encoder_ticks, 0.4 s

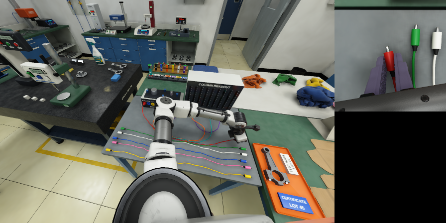R joints -2 82 101 103 -73 -57 -14, 552 -468 47, 0 -42 -91, -100 2 -1, 14. Torso joints 689. Base. Camera 249 -6 679, 67 -5 -74, -8 -100 0
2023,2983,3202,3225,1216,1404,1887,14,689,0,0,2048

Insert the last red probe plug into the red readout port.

1937,3034,3164,3301,1241,1344,1694,0,687,0,0,2048
